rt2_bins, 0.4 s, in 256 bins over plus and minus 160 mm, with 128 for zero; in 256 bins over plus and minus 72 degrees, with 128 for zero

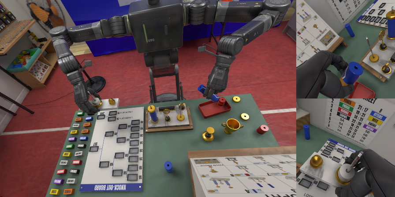R 448 -324 1115, 0 30 -95, 100 0 0, 50, tips 15 14 125, 21 79 125, 4 79 125, -12 79 122, -28 78 109. L 403 214 1065, -7 -11 -99, -93 38 2, 27, tips 15 -24 124, 24 -67 125, 7 -66 125, -10 -43 56, -22 -42 51. Base. Camera 828 28 1641, -59 -15 -80, -1 98 -18

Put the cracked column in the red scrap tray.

0 128 128 128 128 128 128 162 128 128 128 128 128 128 128 128 128 128 128 128 128 128 128 119 155 66 172 111 144 221 129 127 128 128 128 128 128 128 128 128 128 128 128 128 128 128 128 128
